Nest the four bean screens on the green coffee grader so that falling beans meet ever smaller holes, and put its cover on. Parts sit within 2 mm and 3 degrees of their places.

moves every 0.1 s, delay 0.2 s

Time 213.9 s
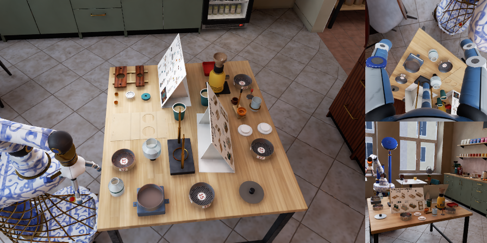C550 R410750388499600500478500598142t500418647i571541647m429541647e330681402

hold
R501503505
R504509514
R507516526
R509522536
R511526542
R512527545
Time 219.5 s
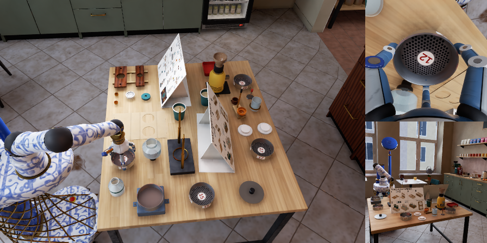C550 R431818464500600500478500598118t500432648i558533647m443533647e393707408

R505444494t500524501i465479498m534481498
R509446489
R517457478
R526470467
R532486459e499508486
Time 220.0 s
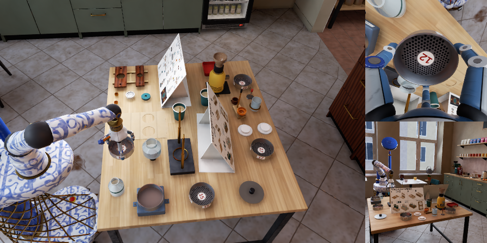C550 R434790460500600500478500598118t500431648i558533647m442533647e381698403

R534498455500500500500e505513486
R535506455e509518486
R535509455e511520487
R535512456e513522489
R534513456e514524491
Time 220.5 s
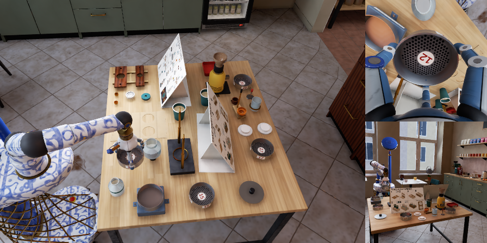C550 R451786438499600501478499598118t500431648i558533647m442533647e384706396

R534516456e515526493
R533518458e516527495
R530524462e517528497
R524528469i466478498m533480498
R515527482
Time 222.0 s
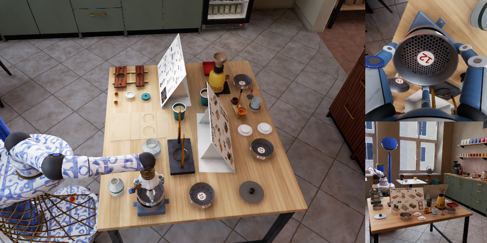C550 R472806407500600500478500598118t500431648i558533647m442532647e394727389

R499506500
R499506500
R500505500
hold
hold
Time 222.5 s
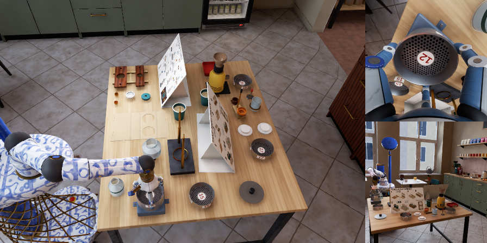C550 R471810407500600500478500598118t500431648i558533647m442532647e394728389

R500501500t500516502i474483500m525484500
Rt500506501i491494501m508495501
Rt500499500i501500500m499500500
Rt500499500i501501500m499501500
Rt500499500i501501500m499501500
Rt500498500i501501500m499501500
Rt500495500i505503500m495503500
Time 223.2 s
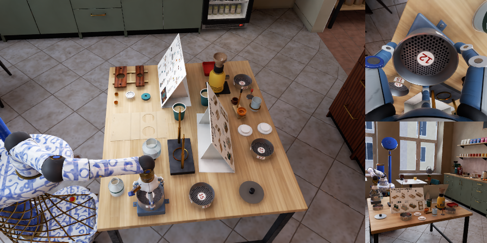C550 R471810407500600500478500598124t500428647i560534647m440534647e394728389

Rt500490499i510506500m490507500
Ri509506500m490506500
hold
hold
hold
R500498500
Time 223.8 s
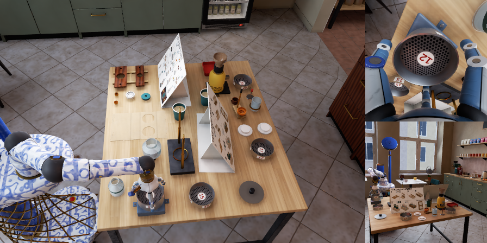C550 R471810407500600500478500598142t500418646i571541647m429541647e394728389

R500493500
R500486500
R500478500
R500472500
R500467500
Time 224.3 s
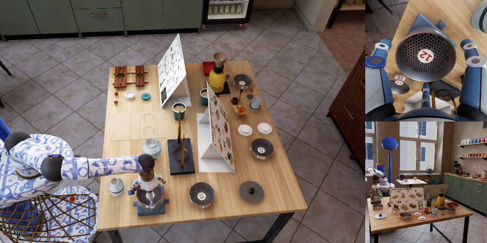C550 R471805407500600500478500598142t500418646i571541647m429541647e393726389

R500466500
R500472499
R500480500
R500489500
hold
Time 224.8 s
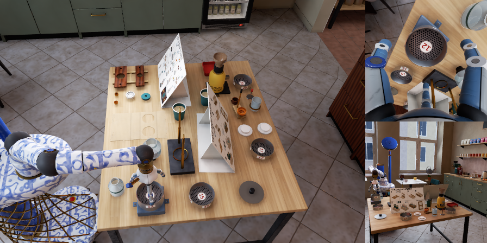C550 R471790407500600501478500598142t500418646i571541647m429540647e392720391

hold
hold
B502501499
B507504494
B514509488
B522514482
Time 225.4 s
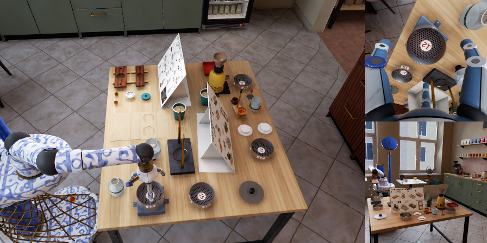C550 R472789407500600501479499598142t500418646i571541647m429540647e392720392

B529518477
B534521473
B539523469
B542525466
B544526465
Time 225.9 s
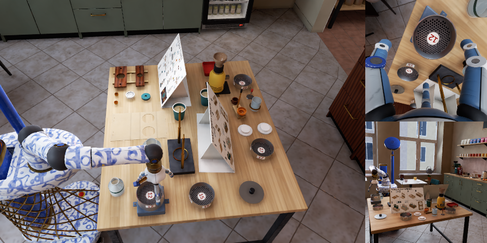C550 R482789406500600501487500599142t500418646i571541647m429540647e402720398

B543526465
B542525467
B539523469
B534520473
B528517477
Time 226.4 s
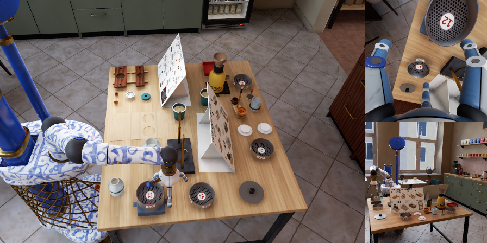C550 R497789403500600500499500600142t500418646i571541647m429540647e416720405

B521513483
B513509489
B506504495
hold
hold
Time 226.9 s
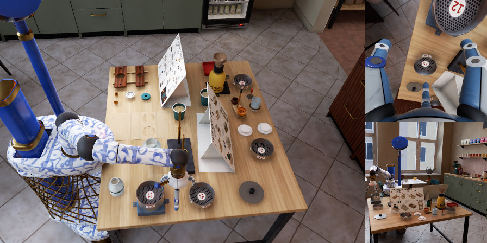C550 R503789401500600500505500600142t500418646i571541647m429540647e422720407

hold
hold
R509501504
R519503509500500499500
R530507515499500498500
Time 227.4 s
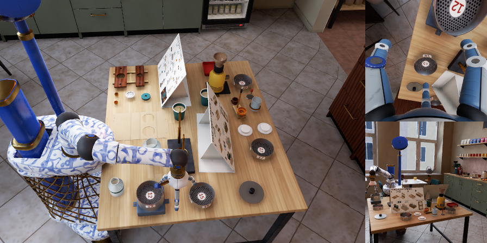C550 R505789401500600501505499600142t500418646i571541647m429540647e424721408

R537511519499500498500
R542514522499500498500m500501500
R543519521498500497500
R537525519
R530530515498500497500
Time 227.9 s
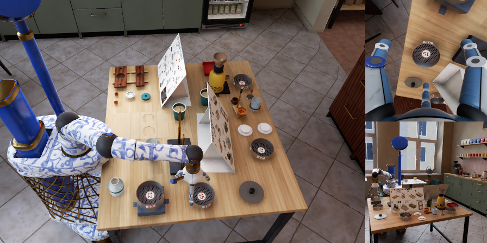C550 R524795411503600499505500600142t500418646i571541647m429541647e441732419

R518528509499500497500
R508523503
R501513500
R500504500499500499500
R500500500
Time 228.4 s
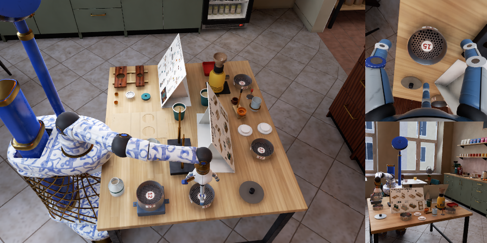C550 R532808415506600498505501600142t500418646i571541647m429541647e448741425

hold
R501501500
R502507500
R503516500500500499500
R503526500
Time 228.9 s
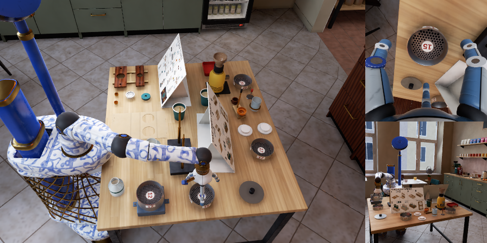C550 R533809415506600497505502600142t500418646i571541647m429541647e448741424

R502531500500501499500
R501530500
R501526500
R500521500
R500515500
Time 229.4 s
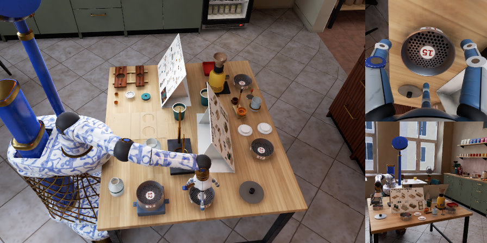C550 R534823415507600498506502600142t500418646i571541647m429541647e449749424

R500508500
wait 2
Rt500503500i498499500m503498500
Rt500509500i493496500m508495500
Rt500512500i490494500m510494500
Rt500511500i490495500m509495499
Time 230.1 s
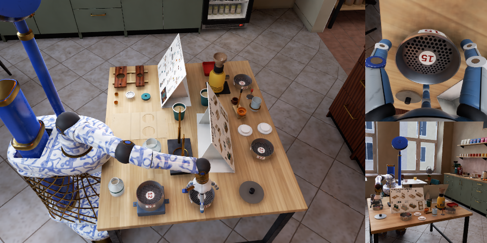C550 R534828415508600497506502600142t500420647i570540647m431540647e449751424

Rt500508500i491495499m508495499
Rt500506500i502501500m503498500
Rt500498501i494496501m505497501
Rt500509503i479487502m520489502
Rt500521503i463478499m534480499
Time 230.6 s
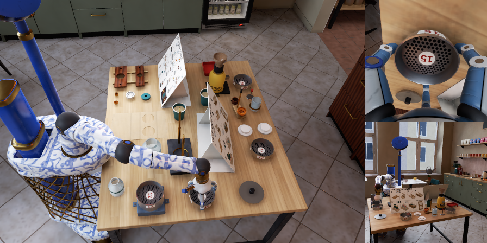C550 R534828415508600497506502600123t500432646i562536646m441534646e449751424

Rt500527501i461479497m538479497
Rt500527501m537481497
hold
Ri462479497
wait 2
R500491500
R499480500
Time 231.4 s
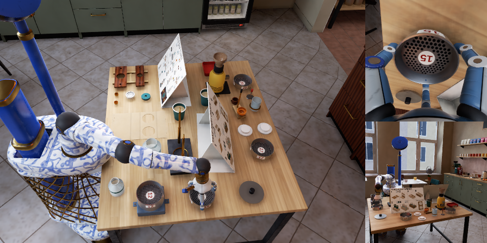C550 R534827415508600497506502600119t500432648i559533647m442532647e449751424

R498466500
R495456499
R488449498
R480448497e479460486
R469454496e469457480
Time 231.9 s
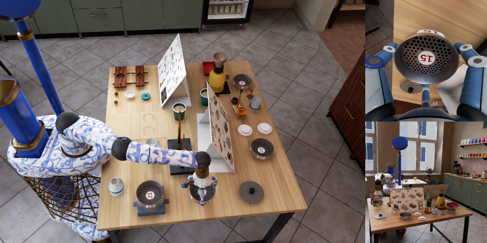C550 R532810415508600497506502600119t500432648i559533647m442532647e445740421

R459463495e460457476
R450472494e453460475
R446478494e450464478
R444485494501499501500t500525501i463478497e449468482
R444489494
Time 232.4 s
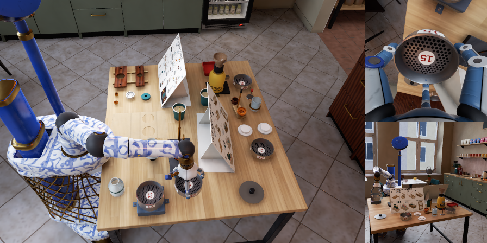C550 R510792412509600496506503600119t500432648i559533647m442532647e424718410

R443492493
R443496493
R448504494
R456513495
R472519497
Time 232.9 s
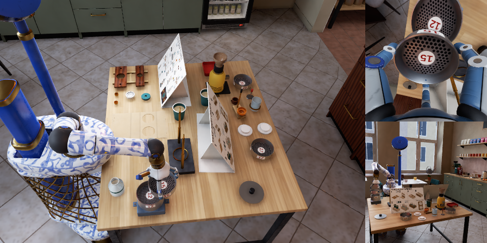C550 R481789409509600497505503600119t500432648i559533647m443532647e398705405

R488519499
R498512500
hold
hold
hold
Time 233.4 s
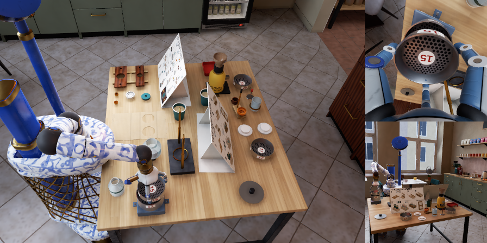C550 R474797408508600498505502600119t500432648i559533647m443532647e393705403

R495501498
R491503496
R493505497
R497506499
R499507500
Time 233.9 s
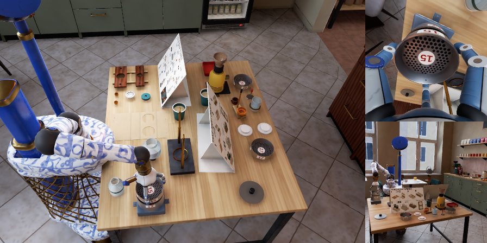C550 R471798407508600498505502600119t500432648i559533647m443532647e391705403

R499506500
R500506500
R500505500
R500503500
hold
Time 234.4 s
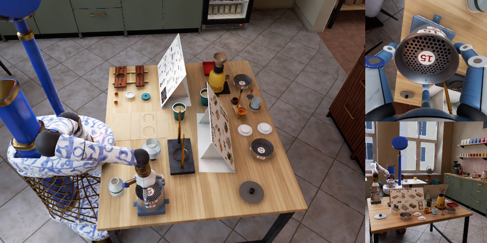C550 R471802407507600498505502600119t500432648i559533647m443532647e392707402

hold
Rt500512501i481488501m519490501
Rt500499500i500500501m500500501
Ri501500500m499500500
Rt500499500i501501500m499501500
Rt500499500i501501500m499501500
Rt500498500i502501500m498501500
Rt500491500i507504500m492505500
R500500500i509506500m490506500
Rt500492499
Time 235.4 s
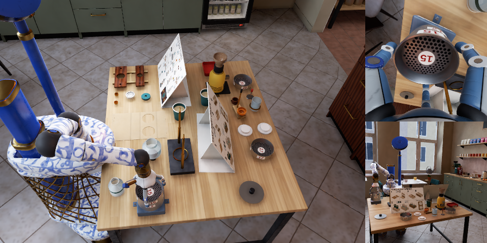C550 R471802407507600498505502600130t500426648i564536647m437535647e392707402

Rm496503500
Rm499501500
hold
R500495500
R500486500
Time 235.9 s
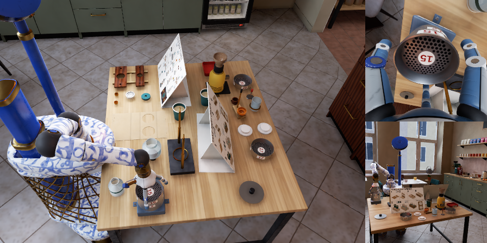C550 R471802407507600498505502600142t500418647i571541647m429541647e392707402

R499475503
R498464507
R496459517501504500500
R494460530501511500500e492472526
R492465541501516501500e494469532
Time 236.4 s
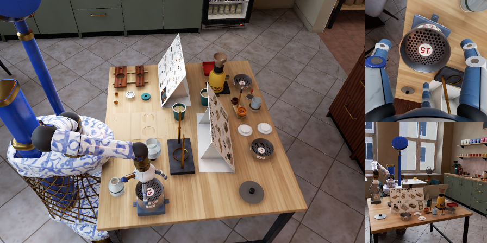C550 R470788410508600498507502600142t500418647i571541647m429541647e388700406

R491472547502517501500e496472534
R490478550502518501500e496475534
R489481552502518502500
R489481553502518502500
R489481553503518501500
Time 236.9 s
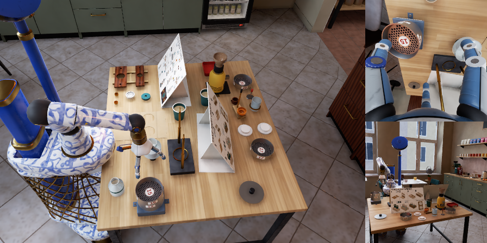C550 R465773435506600496537501593142t500418647i571541647m429541647e385686425

R489482553503518501500
R489482552502518501500
R490482552502518501500
R489482553503518501500e497493522
R489481553503518502500e499496517
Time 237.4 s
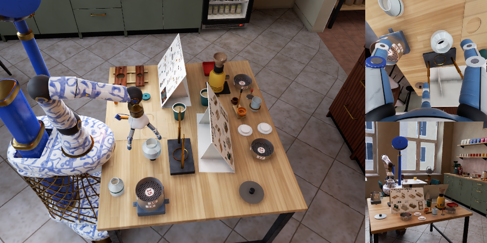C550 R460764462504600497565500576142t500418647i571541647m429541647e382677443

R489481552503518502500e501496518
R489482553502518501500e501496519
R489482553502518501500e502496520
R489482552502518501500
R490482550503517501500
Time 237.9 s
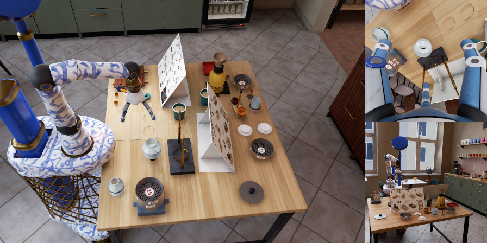C550 R454754489502600498586499551142t500418647i571541647m429541647e382675454

R491484543502515501500
R493488533502511501500
R496493521502507501500
R498497509
hold
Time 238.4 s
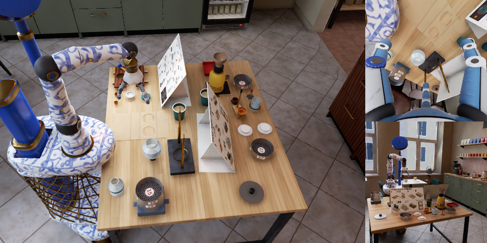C550 R450747509501600500596499529142t500418647i571541647m429541647e383674463

hold
R500499499500500500500
hold
R500500500
B500501500
B499503500
B497505501
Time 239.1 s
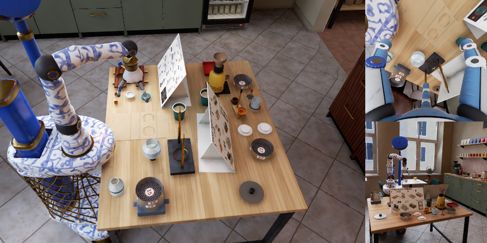C550 R450747510500600500596500528142t500418647i571541647m429541647e383674464

B495508502
B493511502
B492515502
B490517503
B488520504
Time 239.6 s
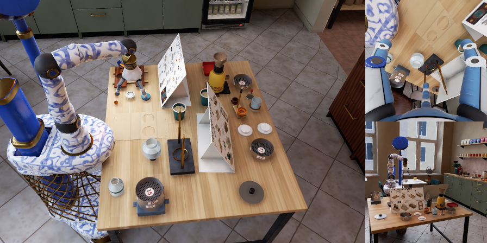C550 R447747514500600500596500529142t500418647i571541647m429541647e380674469

B487522504
B486525504
B484527505
B482530506
B481532506
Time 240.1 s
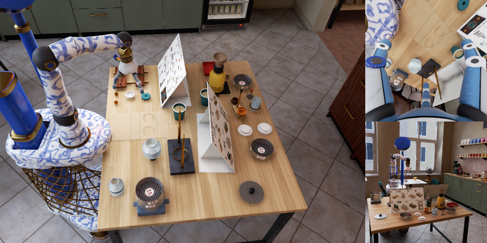C550 R441747527500600500595500530142t500418647i571541647m429541647e374674482

B480533506
B480535506
B479537506
B478538507
B476538507
